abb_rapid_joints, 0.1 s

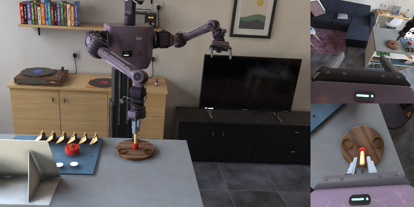R joints 95 10 -121 60 -66 18 97, 593 -104 122, 0 -1 -100, -71 70 0, 27. L joints 104 139 -72 109 -76 41 -122, 274 552 420, 79 -30 -53, -32 -95 5, 110. Torso joints 892. Base. Camera 2029 -567 855, -87 34 -36, 34 94 5
T_ROB_R: MoveAbsJ [94.8,10.5,-120.7,60.2,-65.9,18.3,97.0], vmax, fine, tool0;
T_ROB_R: g_MoveTo 27.1;
T_ROB_L: MoveAbsJ [104.1,139.0,-71.7,108.9,-75.7,41.0,-122.1], vmax, fine, tool0;
T_ROB_L: g_MoveTo 110.0;
Set_torso [892.4];
Set_base [0.0,0.0,0.0];

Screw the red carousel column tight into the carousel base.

T_ROB_R: MoveAbsJ [97.3,9.4,-125.8,61.9,-61.9,21.8,72.8], vmax, fine, tool0;
Set_base [0.0,0.1,0.0];
